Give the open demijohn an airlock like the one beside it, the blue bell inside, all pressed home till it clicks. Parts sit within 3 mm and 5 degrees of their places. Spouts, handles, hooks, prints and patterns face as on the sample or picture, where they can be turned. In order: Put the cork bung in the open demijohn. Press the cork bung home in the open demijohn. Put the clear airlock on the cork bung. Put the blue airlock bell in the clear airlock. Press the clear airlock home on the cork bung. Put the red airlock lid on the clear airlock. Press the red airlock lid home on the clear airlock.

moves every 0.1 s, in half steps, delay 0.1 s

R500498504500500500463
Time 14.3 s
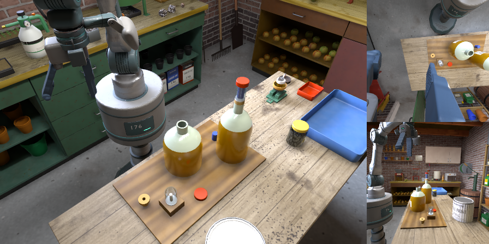C543 R436605391500600500594500535090e430556485

R504506502
R508520502500502500500
R512540499500504500500
R516554497500504500500
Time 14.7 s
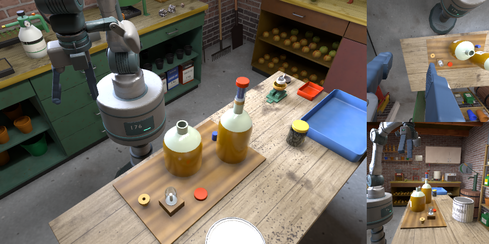C543 R437609391500600500594500534061e430556485

R522572495500506500500
R528588495498510500500
R530598495498512500500
R530598495498514500500
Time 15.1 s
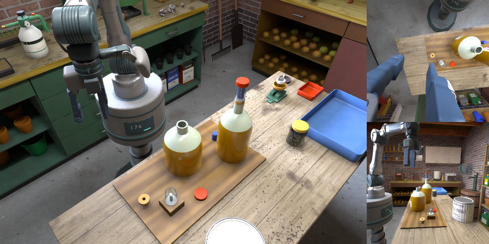C543 R441626389500600500596500529053e432557484

R528598493500514500500
R528598493500514498500
R530600493498516498500
R530598495498516500500
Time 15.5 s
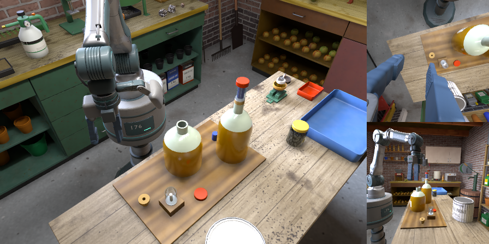C543 R447647387500600500598500518053e434559479

R528598495498516500500
R528598493498514500500
R530600493498514498500
R530600493500514498500
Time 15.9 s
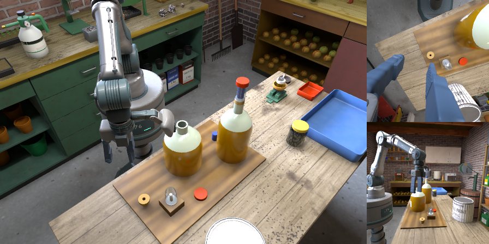C543 R454669385500600500600500507053e437562471

R528598493500514500500
R528598493498512500500
R526590495498510500500
R524578495498508500500
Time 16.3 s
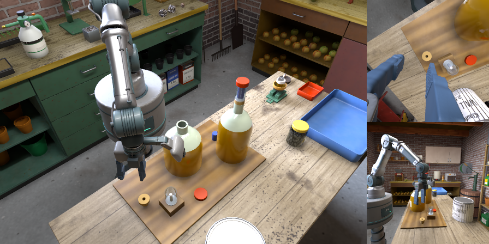C543 R460691383500600500600500497053e441570460

R518562497498506498500
R512550499
R506536500
R502524502
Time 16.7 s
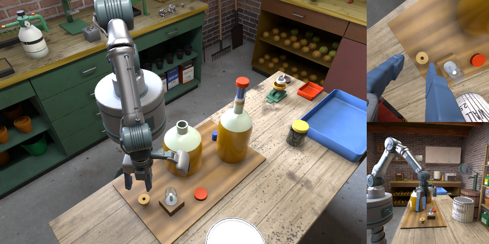C543 R463704382500600500600500493053e445576453

R500516502
R500512502
R500510502
R500506502
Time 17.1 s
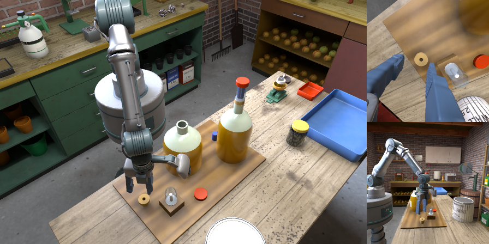C543 R463708382500600500600500494053e445578451

hold
hold
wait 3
R500496504
R500494504
